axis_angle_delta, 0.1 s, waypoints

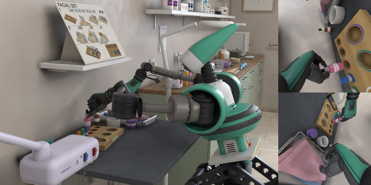R 616 -261 892, 34 -28 -90, 25 95 -20, 26, tips 15 26 124, 21 68 125, 4 67 125, -13 67 122, -27 70 109. L 671 83 895, 59 48 -65, -63 78 0, 7, tips 16 -31 124, 17 -60 125, 7 -45 63, -10 -43 56, -22 -42 51. Base. Camera -240 1652 1343, 38 -91 -18, -92 -39 2

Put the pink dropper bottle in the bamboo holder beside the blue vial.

right position: 0.0 0.1 0.0; thumb: 0.0 0.0 0.0; index: 0.0 0.0 0.0; middle: 0.0 0.0 0.0; ring: 0.0 0.0 0.0; little: 0.0 0.0 0.0
left position: -1.0 -0.1 -1.2; rotation: 0.32 0.28 0.91 0.8; gripper: 0.0; thumb: 0.3 -1.7 -0.5; index: 0.2 1.5 -0.5; middle: 0.0 0.1 0.0; ring: 0.0 0.1 0.0; little: 0.1 0.0 0.0
base: 0.0 -0.1 0.0
